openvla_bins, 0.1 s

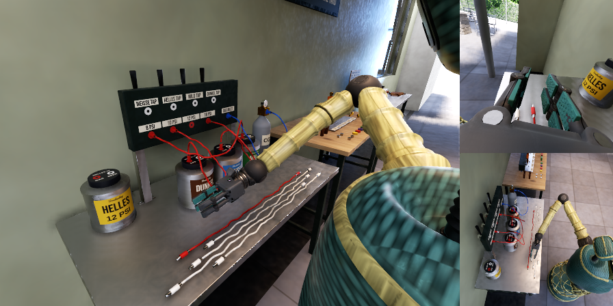R -89 170 719, -79 45 -41, -55 -25 80, 32. Base. Camera 638, 0 -92 -39

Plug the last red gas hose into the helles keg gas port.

126 148 133 133 117 124 72 128 128 128
